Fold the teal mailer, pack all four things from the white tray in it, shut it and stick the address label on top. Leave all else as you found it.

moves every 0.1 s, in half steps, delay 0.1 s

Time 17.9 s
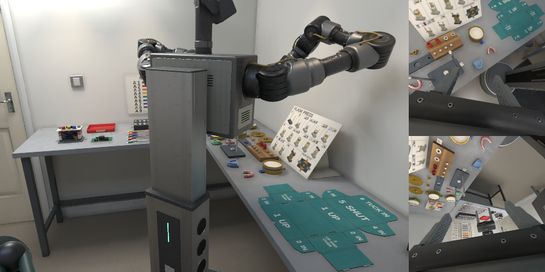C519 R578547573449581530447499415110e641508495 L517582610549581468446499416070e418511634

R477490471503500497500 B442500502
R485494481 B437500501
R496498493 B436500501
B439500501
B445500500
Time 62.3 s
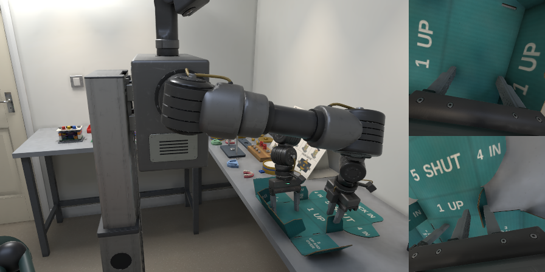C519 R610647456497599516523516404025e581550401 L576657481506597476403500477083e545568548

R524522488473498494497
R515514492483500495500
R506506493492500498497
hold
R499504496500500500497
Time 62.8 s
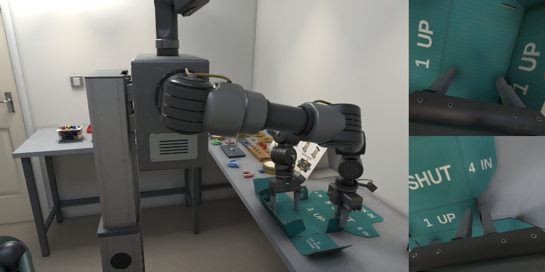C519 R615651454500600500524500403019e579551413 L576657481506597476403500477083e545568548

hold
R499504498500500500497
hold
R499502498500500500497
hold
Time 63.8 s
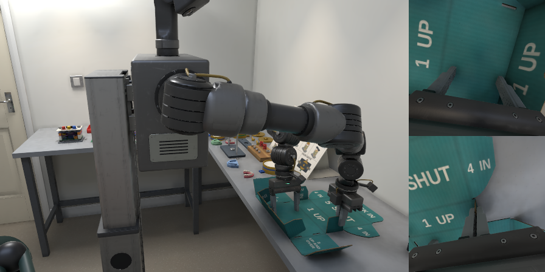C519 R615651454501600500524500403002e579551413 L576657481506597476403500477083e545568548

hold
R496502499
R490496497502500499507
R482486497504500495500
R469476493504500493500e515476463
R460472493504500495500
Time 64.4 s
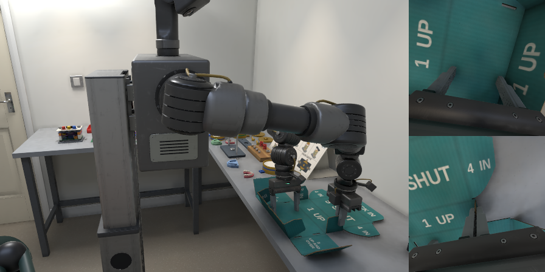C519 R614650453504600500523499403003e580549409 L576657481505597476403500477083e545568548

R460478493502498494500
R464486496502498494500
R466490496503498497500
R468494497502498499500
R468498497503498497500
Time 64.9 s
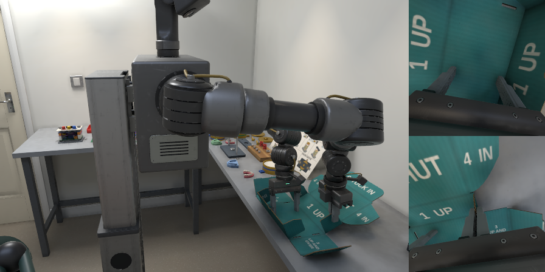C519 R606644451513599502522499402003e582544398 L576657480505597476402500478083e545568548

R466502496504498493500
R466504496503496490500
R466506496503496490500
R468510497502498492500
R468514497503498490500
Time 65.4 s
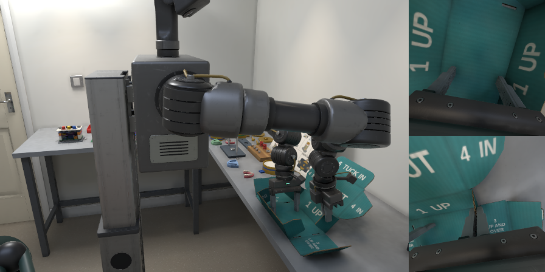C519 R600644450524597505522500403003e583544394 L576657480505597476402500478083e545568548

R470516497503498490500
R470518495505496489500
R466524494505496483500
R464528496506498479500
R470530497506498481500
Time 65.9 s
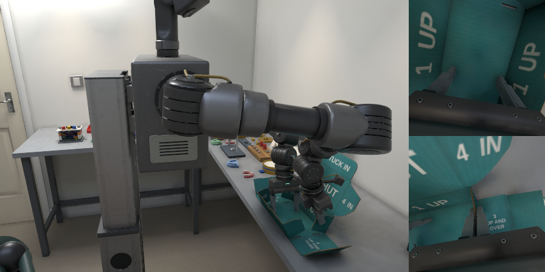C519 R594646448538592509523500403003e582549393 L576657480505597476402500478083e545568548

R480524498504498487500
R487518501
hold
hold
hold
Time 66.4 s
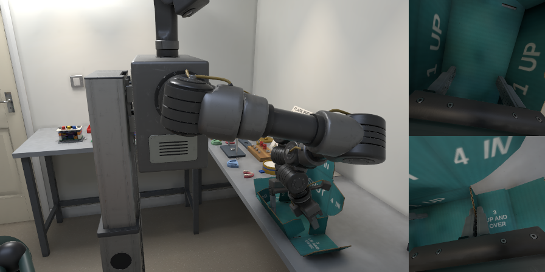C519 R591648448547588511523500403003e581552393 L576657480505597476402500478083e545568548

R498508501499498502490 L498478499
R500508500 L498438501502498501510
L496412507506500500500
R499506498 L489418518512502501500e521434500
L486426521516502503500e526418491
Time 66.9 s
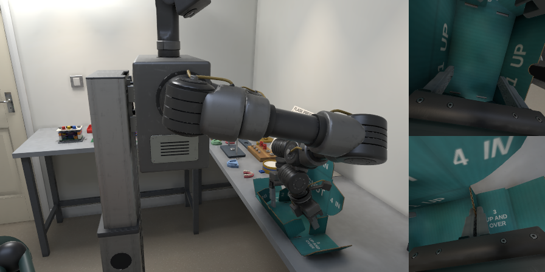C519 R591649448546588511523500403002e581552393 L575645482505598479402500478093e548559550

L483436529519502506500e528402483
L475462557525500507500e520412489
L470494583529500508500e508436500
L475520566519500506500e505472497
L489530530
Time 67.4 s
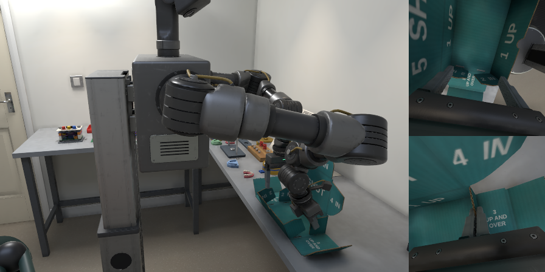C519 R591649448546588511524500403002e581552393 L570634493501600496402500479093e551542549

L497530503502500501500
L501522496502500501491
L503514497
L506514500500500500484
L508514502
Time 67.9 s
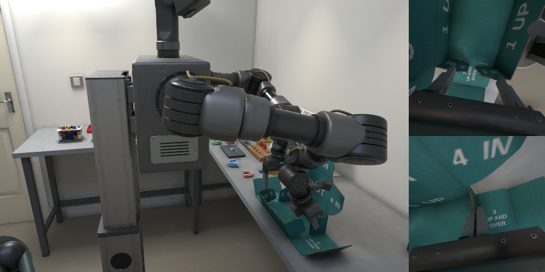C519 R591649448546588511524500403002e581552393 L570639497499600500402499479078e552543548

L508514502501500498493
R497506497499500502500 L508516502
L506516500501500498496
L504518499
L502518499
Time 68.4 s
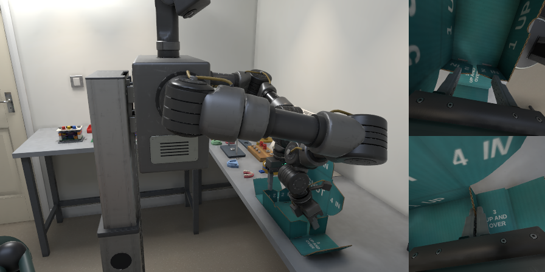C519 R591649448546588511524500403002e581552393 L572641497499600500402499479063e552544547

hold
hold
hold
R500502500500500500500 L498516499
hold
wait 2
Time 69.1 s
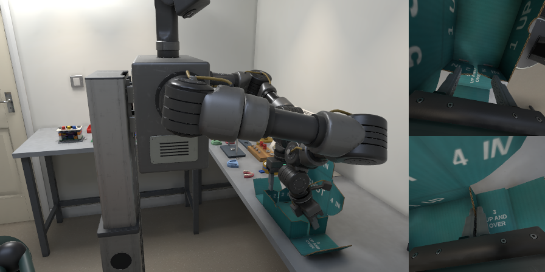C519 R591649448546588511524500403002e581552393 L573641497499600500402499479063e552544547

R500502500500500500528
hold
hold
R498502499501500498500
hold
hold
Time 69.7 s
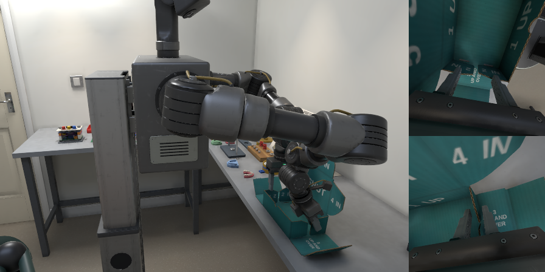C519 R592649448546588511524500403030e581552393 L573641497500600500402500479063e552544547

hold
hold
R494494498
R481472494499500502500
R469448491
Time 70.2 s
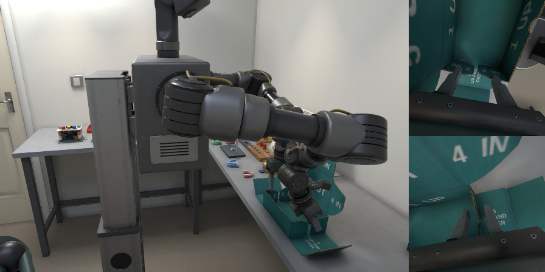C519 R590646447546588511524500403030e582551393 L573641497500600500402500479063e552544547

R463436489
R474444482501500502470
R502466459507500510500
R527484435513500518500
R540494420517500521500
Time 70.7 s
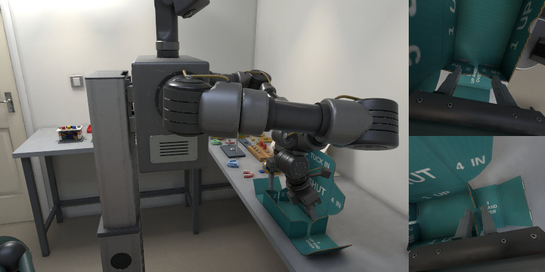C519 R586635442542590514524504403012e583543388 L573641498500600500402500479063e552544547

R540492420519498522500e465492332
R539492424519498522500
R539496430519498520500
R539510438517498520500
R539524445517496520500
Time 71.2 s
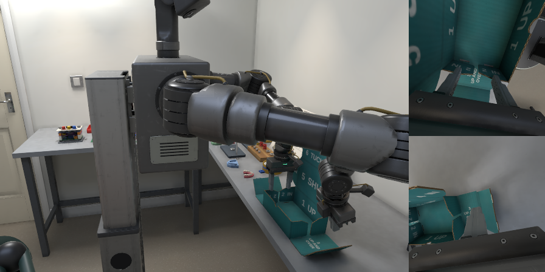C519 R597634421523593530522525406000e572542345 L573641497500600500402500479063e552544548

R538530448515494519500
R532526455515496515500
R517516476
R504508493
hold
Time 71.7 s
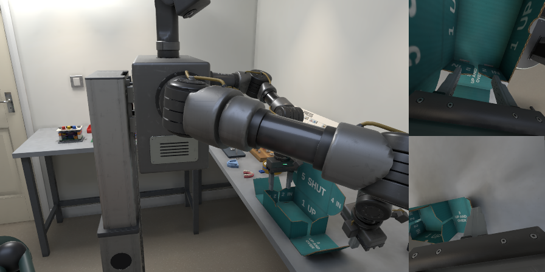C519 R603638413512591539521536409000e567545337 L573641497500600500402500479063e552544548

hold
R500502500
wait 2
R499502502
hold
R499502502
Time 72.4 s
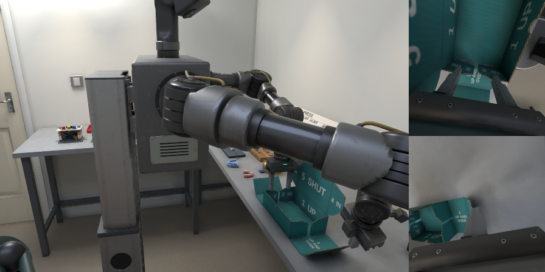C519 R603638413513591539521536409000e567545337 L573641497500600500402500479063e552544547

hold
hold
R498518508507498504500
R495534517517498507500
R494544521521498508500
R494540521523500507500
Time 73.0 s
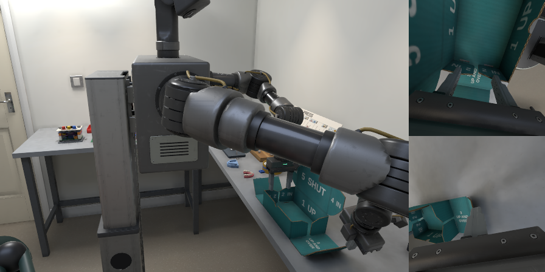C519 R603642415509589545521543412000e567548337 L573641497500600500402500479063e552544548

R493526523523500507500
R491516531523500507500e499528510
R489514538523500507500
R487524544523500507500
R485554544518500503500
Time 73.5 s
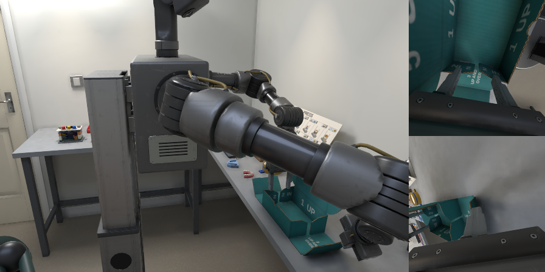C519 R601646422504577564518562424000e564556336 L572641497500600500402501479063e552544547

R494558536513502499510
R494526521498506491500
R496482513488510484540
R497462512483512480535
R497468510484510483500
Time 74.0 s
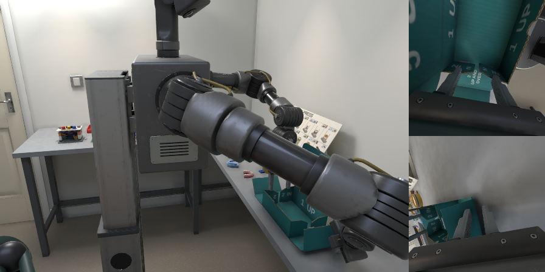C519 R600649427515577562519559422038e564560338 L573641497501600500402501479063e552544548

R498476508486508483500
R499476510486508483516
R495470526483510479500
R490464547483512472500e532492547
R485466566489512472500e535502560
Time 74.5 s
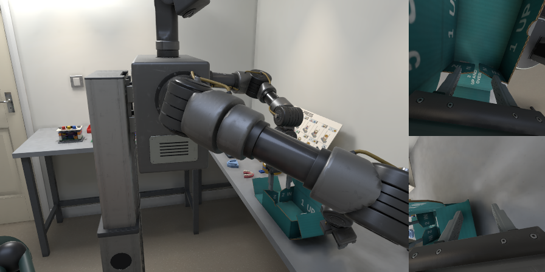C519 R599642433534580550521545413060e567558341 L573641497501600500402501479063e552544548

R483476574497510476492
R483492572502506486500
R484508564506502495485
R488518549498500499500
R492526535486500498488
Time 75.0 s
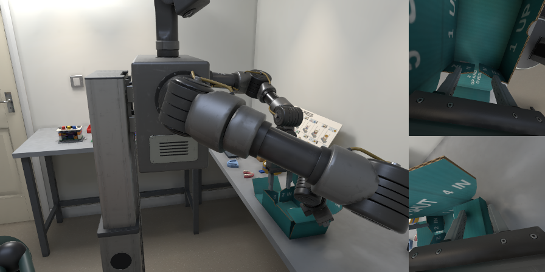C519 R595640449545576547521543412045e572563354 L573641497501600500402501479063e552544547

R494530521473500494500
R498532508467500492494
R501528498467500492500e525492586
R504526495471500494496
R505526491473500494500
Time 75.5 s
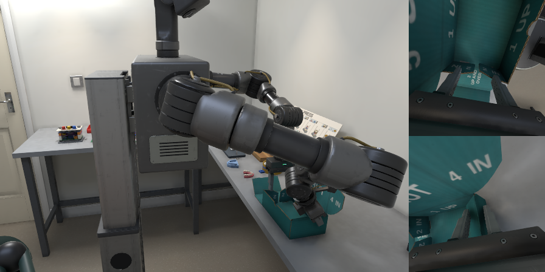C519 R594645451550582528523519405025e578562374 L573641497501600500402501479063e552544547

R505524491474500495497
R503522488474500497500
R504522487474502497495
R504520487480502496500
R504520485
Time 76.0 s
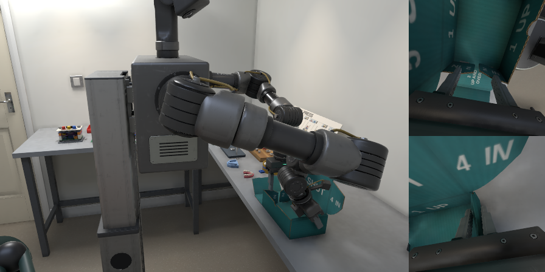C519 R594649451553584513523500403019e579564388 L573641497501600500402501479063e552544548

R503516484494500500500
R502510486
hold
hold
hold
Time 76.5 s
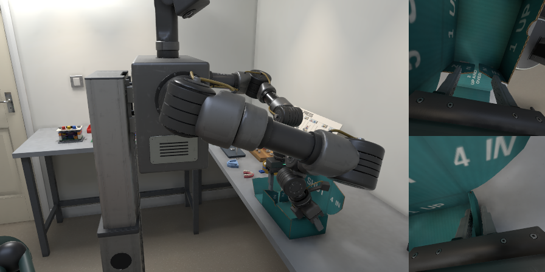C519 R595650450554584512524498403018e578564388 L573641497501600500402501479063e552544548

hold
hold
R502506492496502501495
hold
R502506492498500499495
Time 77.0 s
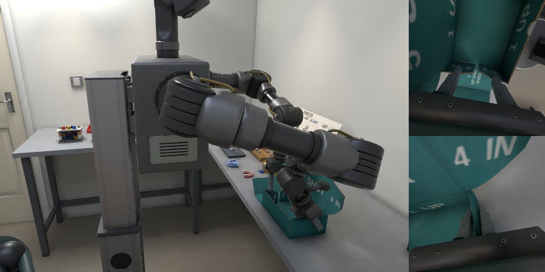C519 R595650450554584510523497403014e578564390 L573641497501600500402501479064e552544548

hold
R503506490498500499496
hold
hold
hold
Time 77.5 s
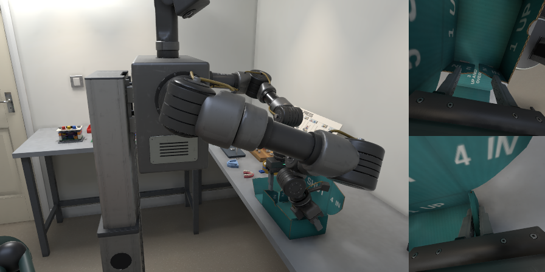C519 R595650450554584512524498403011e578564388 L573641497501600500402501479064e552544548

R502506492496502501497
R502512492
R502522492498502499497
R502530492
R502538492
